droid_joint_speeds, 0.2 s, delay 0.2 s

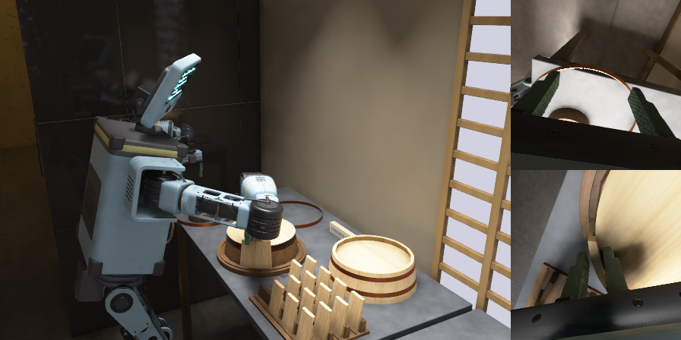R joints 93 51 -85 128 86 -99 -57, 335 -223 120, -12 -11 -99, 71 68 -16, 20. L joints 104 88 -95 108 -91 84 -68, 371 500 131, 0 -2 -100, 100 2 0, 88. Torso joints 484. Base. Camera -301 -1572 884, 42 85 -32, 89 -45 -1

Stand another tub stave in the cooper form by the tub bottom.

[0.12, -0.04, 0.09, -0.04, 0.20, -0.13, 0.00, 0.77, 0.00, 0.00, 0.00, -0.01, 0.00, 0.00, -0.01, 0.20, 0.000, 0.000, 0.000, 0.00]
